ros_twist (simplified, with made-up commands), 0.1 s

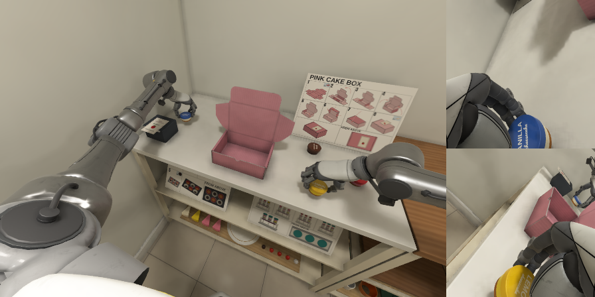R 579 -117 926, 21 0 -98, -1 100 0, 50, tips 13 16 134, 25 82 135, 6 84 136, -11 77 132. L 772 547 927, 14 15 -98, -71 70 0, 50, tips 13 -16 134, 25 -82 136, 7 -82 136, -11 -76 132. Base. Head 25 43. Camera 132 36 1435, 66 30 -69, 42 -91 0

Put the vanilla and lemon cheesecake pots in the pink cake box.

right_twist: {linear: {x: 0.068, y: 0.061, z: 0.035}, angular: {x: 0.00, y: 0.00, z: 0.00}}
right_gripper: {position: 0.036}
right_thumb: {thumb_x: 0.000, thumb_y: 0.000, thumb_z: 0.000}
right_index: {index_x: 0.000, index_y: 0.000, index_z: 0.000}
right_middle: {middle_x: 0.000, middle_y: 0.000, middle_z: 0.000}
right_ring: {ring_x: 0.000, ring_y: 0.000, ring_z: 0.000}
left_twist: {linear: {x: -0.002, y: 0.000, z: 0.037}, angular: {x: 0.00, y: 0.00, z: 0.00}}
left_gripper: {position: 0.035}
left_thumb: {thumb_x: 0.000, thumb_y: 0.000, thumb_z: 0.000}
left_index: {index_x: 0.000, index_y: 0.000, index_z: 0.000}
left_middle: {middle_x: 0.000, middle_y: 0.000, middle_z: 0.000}
left_ring: {ring_x: 0.000, ring_y: 0.000, ring_z: 0.000}
cmd_vel: {linear: {x: 0.000, y: 0.000}, angular: {z: 0.00}}
head: {pan: 0.00, tilt: 0.00}
